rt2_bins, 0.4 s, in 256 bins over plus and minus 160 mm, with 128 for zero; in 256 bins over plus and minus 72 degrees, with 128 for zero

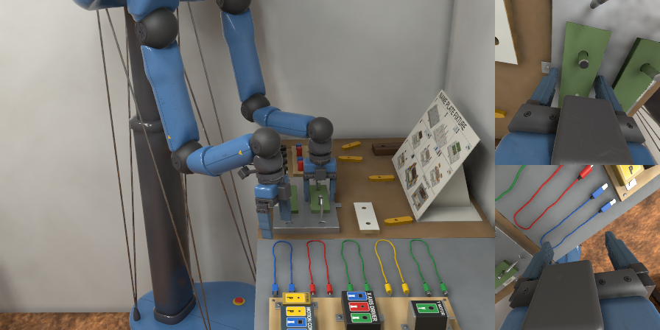R 475 -330 139, 13 -4 -99, -4 -100 4, 94. L 456 26 37, 0 0 -100, -91 -42 0, 68. Base. Camera 1046 -1546 964, -42 79 -44, 89 46 -3

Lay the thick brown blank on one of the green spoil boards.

0 128 128 128 128 128 128 0 132 146 158 128 128 140 54 128 128 128
